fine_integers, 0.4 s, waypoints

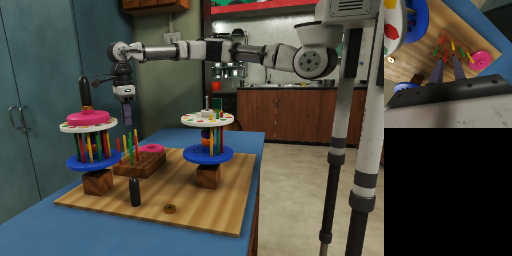R 825 154 992, -1 0 -100, 73 -68 -1, 24. Base. Camera 351 862 1172, 31 -92 -25, -95 -31 -4
82538,15401,99228,-28763,-12461,140,2352,0,0,0

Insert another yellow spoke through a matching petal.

84666,14968,96415,-29060,-11991,8,2352,0,-2,0
